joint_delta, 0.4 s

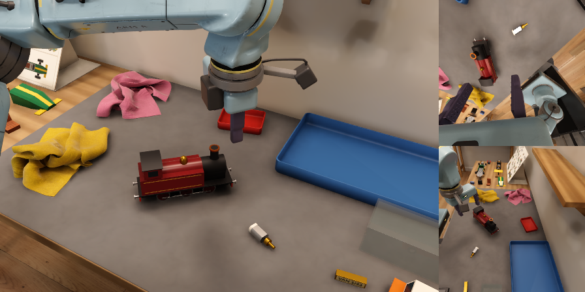R joints -30 44 -102 92 9 117 113, 467 -185 236, 9 0 -100, -67 -74 -6, 72. Torso joints 356. Base. Camera 56 -374 563, 70 36 -62, 47 -88 2

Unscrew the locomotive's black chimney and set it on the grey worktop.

R495496539476498489464477
